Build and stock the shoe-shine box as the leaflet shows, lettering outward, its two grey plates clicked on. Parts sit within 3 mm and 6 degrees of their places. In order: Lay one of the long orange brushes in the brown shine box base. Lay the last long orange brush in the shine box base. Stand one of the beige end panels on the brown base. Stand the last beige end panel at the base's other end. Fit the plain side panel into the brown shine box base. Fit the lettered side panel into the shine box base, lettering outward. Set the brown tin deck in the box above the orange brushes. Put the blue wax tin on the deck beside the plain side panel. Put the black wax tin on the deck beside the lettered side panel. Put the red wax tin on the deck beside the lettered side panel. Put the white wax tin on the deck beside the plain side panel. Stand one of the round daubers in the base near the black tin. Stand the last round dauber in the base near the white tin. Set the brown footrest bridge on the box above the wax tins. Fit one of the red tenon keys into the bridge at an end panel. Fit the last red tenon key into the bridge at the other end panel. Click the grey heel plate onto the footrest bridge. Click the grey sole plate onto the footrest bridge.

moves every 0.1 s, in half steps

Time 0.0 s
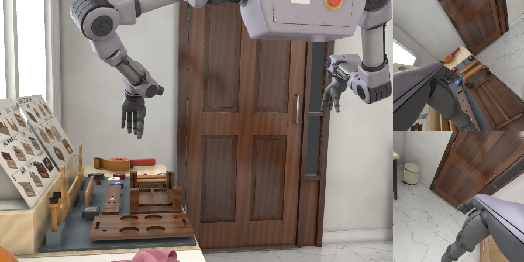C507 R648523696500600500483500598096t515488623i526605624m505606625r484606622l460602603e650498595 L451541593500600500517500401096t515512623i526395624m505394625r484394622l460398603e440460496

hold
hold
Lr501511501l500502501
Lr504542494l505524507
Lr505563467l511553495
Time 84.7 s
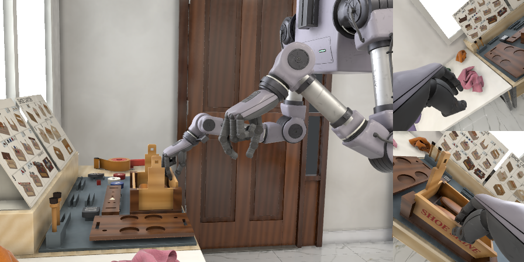C507 R480583607496600498403495477001t515538624i521554626m505554625r488543555l472540551e586537616 L526534468500600500599500517021t515471624i522435625m505435625r489460566l473462559e614534479

R500532500
R500520500
hold
R500502500
hold
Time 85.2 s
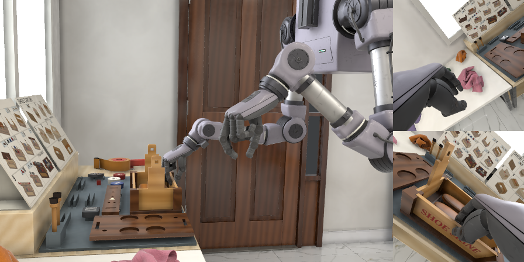C507 R480586607495600498403495477001t515537624i521554625m505554625r488543555l472540551e586537616 L526534468500600500599500517021t515471624i522435625m505435625r489460566l473462559e614534479

hold
Rt503521492i499488495m500491496
R500500500t500499500i500499500m500499500
Ri500501500m500501500
hold
Rt500501499i500501499m500501499
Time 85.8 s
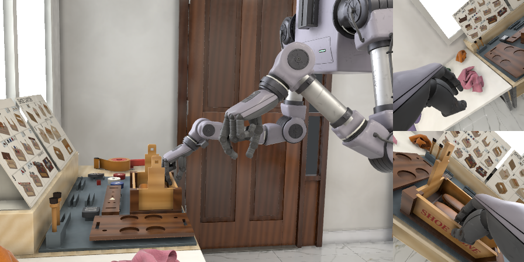C507 R480586607496600498403495477006t515535624i521556626m505555625r488543555l472540551e586537616 L526534468500600500599500517021t515471624i522435625m505435625r489460566l473462559e614534479

Rt500500499i500501500m500501500
Rt500496500i500505500m500505500
Rt500493500i501509500m500508500r500498505l500499504
Rt500495500i501506499r500497506l501497505
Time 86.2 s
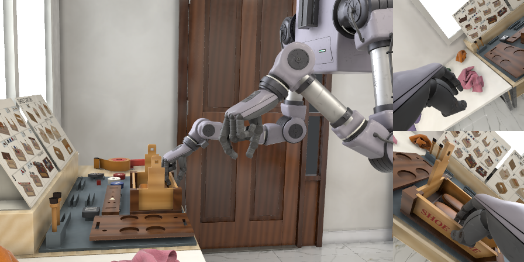C507 R480586607496600498403495477017t515530624i522562625m505561625r488541558l472539553e586537616 L526534468500600500599500517021t515471624i522435625m505435625r489460566l473462559e614534479

R500494500t500499501i500503500r500498508l501498506 L495504504503500500500
R500484500l500499504 L486512508
R493476495497502500500t500501500r500500504l500500503 L470524516508498501500
R486468488492504496500l500500502 L453538527516496500500
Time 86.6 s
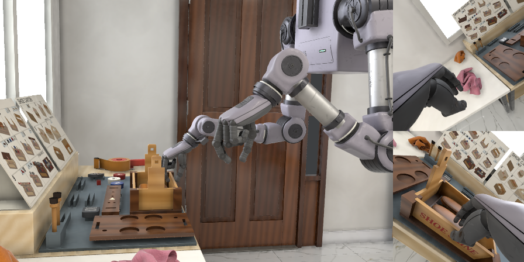C507 R480583606496600497403495478019t515530625i522564625m505564625r489540565l473538558e586537616 L523537470499600504598500517021t515471624i522435625m505435625r489460566l473462559e611536484

R471466470483510491500 L439550536521496501500
R456468451473516488500 L428558542522496503500
R447472440466520486500 L422564544525494503500
R451476445469518486500 L424562543525494503500
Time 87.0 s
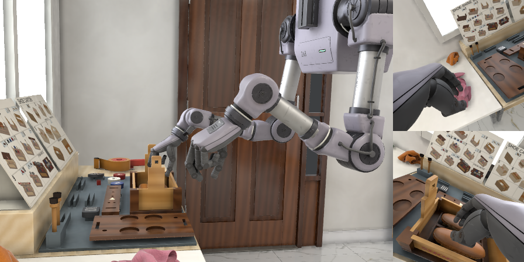C507 R471576596502598479401500489019t515530624i522564626m505564625r489540566l473538559e575537612 L508549479498598521598497521021t515471624i522435625m505435625r489460566l473462559e601537496

R464480457474514490500 L425564544527494504500
R475486472482510494500 L424566545527494504500
R489494486490506497500 L426564546524494504500
L425564544524494504500
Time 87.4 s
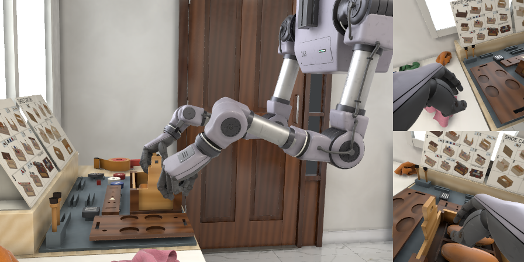C507 R465573589505593464400504497019t515530624i522564626m505564625r489540566l473538559e568535609 L489565491495591541597494524021t515471624i522435625m505435625r489460566l473462559e591536502

L430560540524494504500
L435556537522494505500
L451542529517494505500
L471528518510496503500
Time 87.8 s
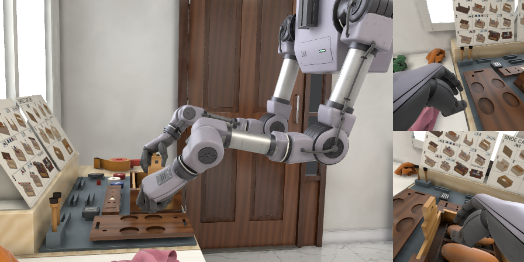C507 R466573589505593464400504497019t515530624i522564626m505564625r489540566l473538559e568535609 L477575499492584553596493526021t515471624i522435625m505435625r489460566l473462559e582534504

L485514507504498502500
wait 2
L500500500
hold
Rt500499501i500503501m500499500
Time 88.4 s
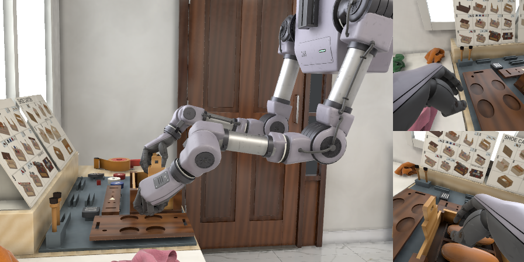C507 R466573589505593464400504497019t515530624i522564626m505564625r489540566l473538559e568535609 L475576500491583555596493527021t515471624i522435625m505435625r489460566l473462559e581533504

Rt499489502i501513502m500491494
Rt500474502i503528502m500482476
Rt500464499i503534499m500482460
Rt501469497i503527497m500491464
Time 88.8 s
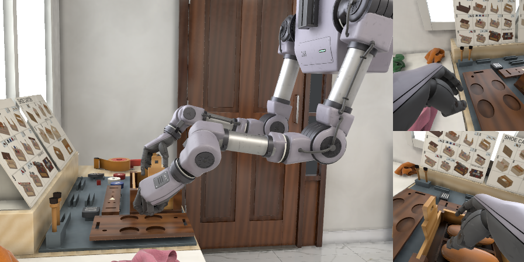C507 R466573589505593464400504497047t515506627i524591628m505545599r489540566l473538559e568535609 L475576500491583555596493527021t515471624i522435625m505435625r489460566l473462559e581533504

Rm500499477
Rt500493498m500500489
hold
hold
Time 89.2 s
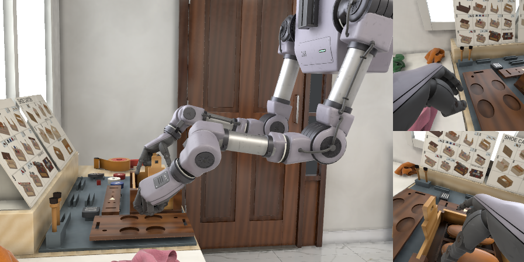C507 R466573589505593464400504497071t515488623i526605624m505543575r489540566l473538559e568535609 L475576500491583555596493527021t515471624i522435625m505435625r489460566l473462559e581533504

Rm500500499 Li500499500
Lt500507501i501491502m500507495
Lt500521502i502477503m500518480
Lt500533500i503467500m500521463
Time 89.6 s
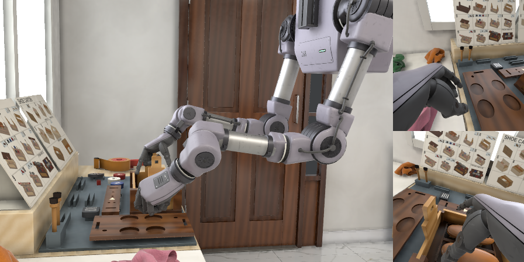C507 R466573589505593464400504497071t515488623i526605624m505543574r489540566l473538559e568535609 L475576500491583555596493527029t515479626i523424628m505445617r489460566l473462559e581533504

Lt500533497i503471497m500513461
Lm500502475
Lm500500489
Lm500500495
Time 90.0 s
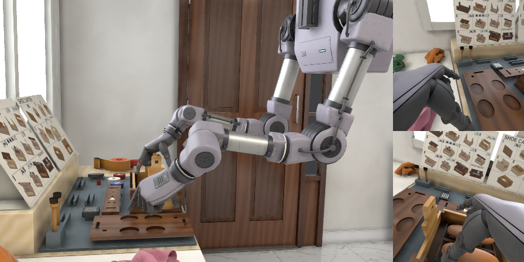C507 R466573589505593464400504497071t515488623i526605624m505543574r489540566l473538559e568535609 L475576500491583555596493527070t515511623i526395625m505457578r489460566l473462559e581533504

Lm500500496
hold
hold
B500498502
B500493507
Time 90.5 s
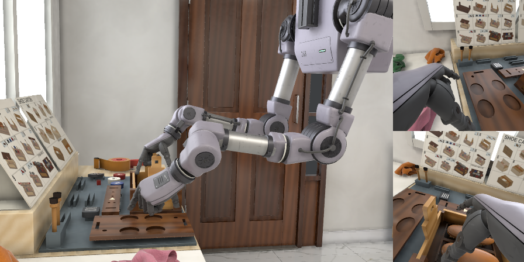C507 R466573588505593464400504497071t515488623i526605624m505543574r489540566l473538559e568535609 L475576500491583555596493527071t515512623i526395625m505457575r489460566l473462559e581533504

B500484516
B500475525
B499466534
B499458541
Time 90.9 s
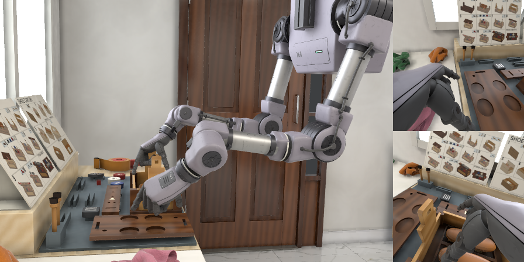C507 R463573588507593465400504491071t515488623i526605624m505543574r489540566l473538559e563535616 L477576500487583554594493532071t515512623i526395625m505457575r489460566l473462559e583533512

B500451548
B501445555
B501440560
B501436564
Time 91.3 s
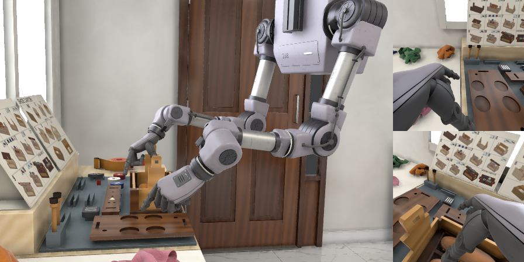C507 R454573587513593467404504474071t515488623i526605624m505543574r489540566l473538559e549535631 L484576503478583551587493548071t515512623i526395625m505457575r489460566l473462559e586533532

B501433567
B501431569
B501430570
B502431569
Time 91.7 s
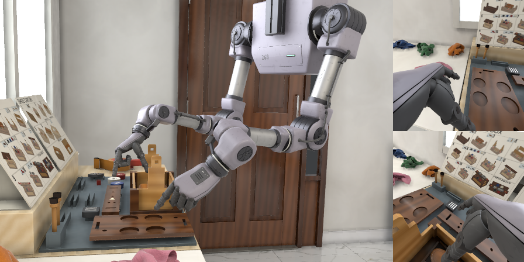C507 R446573585519593470410504457071t515488623i526605624m505543574r489540566l473538559e529535647 L490576508469583546577493563071t515512623i526395625m505457575r489460566l473462559e585533557

B502433567
R497498500 B501437562
B501439561
B500446555
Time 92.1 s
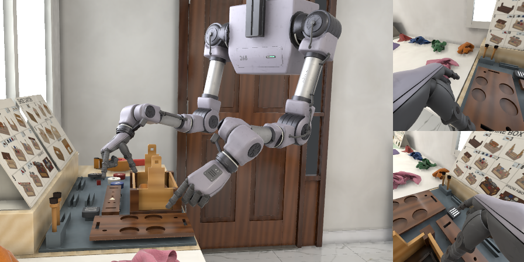C507 R436573580525593475422504438071t515488623i526605624m505543574r489540566l473538559e506535657 L496576515460583539561493579071t515512623i526395625m505457575r489460566l473462559e579533581

B500452549
B500460540
B500467533
B499475525
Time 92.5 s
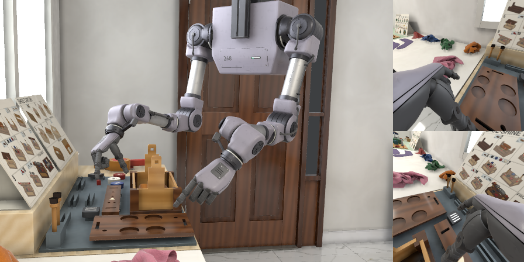C507 R430573576528593478430504428071t515488623i526605624m505543574r489540566l473538559e490535662 L499576519455583533550493586071t515512623i526395625m505457575r489460566l473462559e572533595

B499483516
B500493507
hold
hold
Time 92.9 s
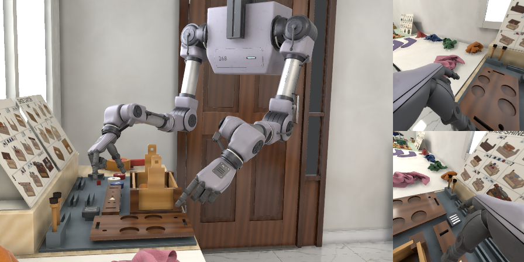C507 R429573575529593479433504426071t515488623i526605624m505543574r489540566l473538559e487535662 L500576520454583531548493588071t515512623i526395625m505457575r489460566l473462559e571533598

hold
hold
hold
hold
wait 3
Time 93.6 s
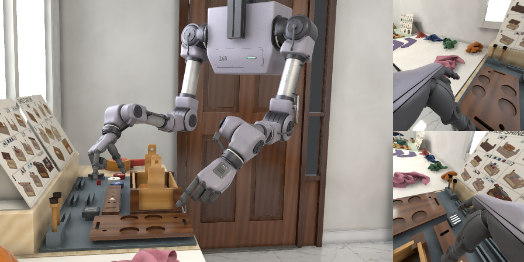C507 R430573575529593479433504426071t515488623i526605624m505543574r489540566l473538559e487535662 L500576520454583532548493588071t515512623i526395625m505457575r489460566l473462559e571533598

hold
R500506490t500507501i499493501 L500512500t501491502i500503501
R498512478t500511501i499489501 L500528500t500487502i499506501
R495522458t500513501i499488501 L502546499t500486501i499509501
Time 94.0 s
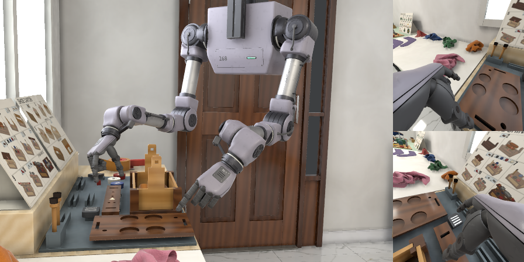C507 R429575572529593479433504426058t515497624i525596626m505543574r489540566l473538559e487535660 L500580520454583532548493588058t515502625i525401626m505457575r489460566l473462559e571533598

R493534439t500511500i499489500 L502560499t500488500i499510500
R493544424t500511500i499490500 L502552499t500490500i499510500
R493548414t500506500i500495500 L500536500t500495500i499510500
R492546419t500506500i500495500 L500516500t500495500i499510500
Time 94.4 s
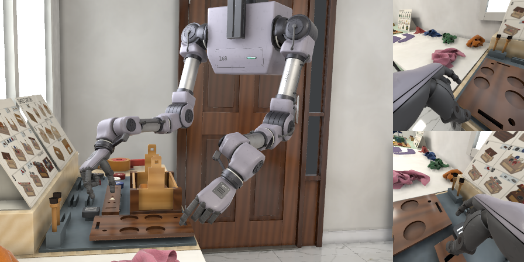C507 R427585555530593479433505426041t515508624i524585626m505543574r489540566l473538559e483530646 L500590520454583532548493588041t515491624i524414626m505457575r489460566l473462559e571533596

R492538432t500505500i500495500 Lt501489499i500505500m500500499
R495528453t501517498i499483498m500500498r500500498l500500498 Lt500499500i500499500m500499500
R498516471t499500500i500499500m500501500r500500501l500500501 Lt500501500i500501500
R498508488t499496500m500500501r500500501l500500501 Lt500495500i500509499m500500499
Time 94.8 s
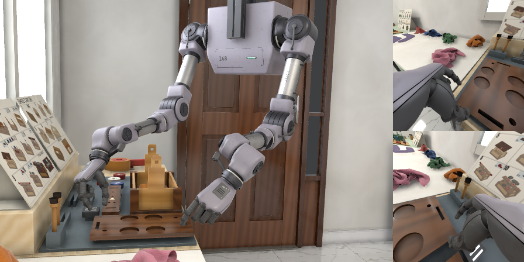C507 R426590546529593479433504426025t516519624i523574625m505544573r489540565l473538559e479524635 L500590520454583531548493588036t515487624i524416626m505456574r489460566l473462559e571533596

Rm500500501l500500501 L500500500t501480497i498522496m500500497r500500497l500500498
Lt500502500i500499500m500501500r500500501l500500501
Lm500500501r500500501l500500501
Lt499513501m500500502
